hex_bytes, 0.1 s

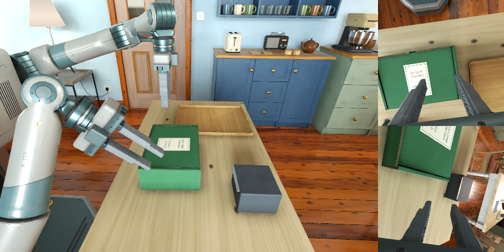R -89 323 402, 74 67 8, 67 -74 7, 40. L -79 280 674, 0 100 0, 2 0 100, 60. Base. Camera 497, 0 50 87, 100 -1 0

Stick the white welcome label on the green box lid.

done
